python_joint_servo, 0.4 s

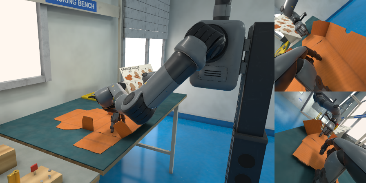R joints 23 55 -35 71 123 -71 -98, 500 -286 835, 2 35 -94, 6 93 35, 27, tips 17 16 108, 27 76 109, 6 44 75, -13 40 66. L joints 31 30 -49 91 70 -61 -48, 500 10 837, 0 -2 -100, 1 100 -2, 61, tips 17 8 122, 28 -95 126, 6 -44 75, -13 -40 67. Torso joints 749. Base. Camera -16 931 1299, 39 -89 -24, -91 -41 4
right.servo_j([0.408, 0.958, -0.602, 1.231, 2.151, -1.243, -1.713])
right.gripper.move(0.027)
right.move_thumb(0.017, 0.016, 0.108)
right.move_index(0.027, 0.076, 0.109)
right.move_middle(0.006, 0.044, 0.075)
right.move_ring(-0.013, 0.040, 0.066)
left.servo_j([0.538, 0.525, -0.847, 1.594, 1.224, -1.072, -0.830])
left.gripper.move(0.061)
left.move_thumb(0.017, 0.008, 0.122)
left.move_index(0.028, -0.095, 0.126)
left.move_middle(0.006, -0.044, 0.075)
left.move_ring(-0.013, -0.040, 0.067)
torso.move(0.749)
base.move(0.000, 0.000, 0.000)

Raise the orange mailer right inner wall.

right.servo_j([0.448, 0.828, -0.484, 0.929, 2.302, -1.502, -1.886])
right.gripper.move(0.022)
right.move_thumb(0.017, 0.021, 0.106)
right.move_middle(0.006, 0.044, 0.074)
left.servo_j([0.536, 0.520, -0.859, 1.574, 1.215, -1.068, -0.837])
left.gripper.move(0.046)
left.move_thumb(0.018, 0.006, 0.123)
left.move_index(0.027, -0.088, 0.127)
left.move_middle(0.006, -0.044, 0.074)
left.move_ring(-0.013, -0.040, 0.066)
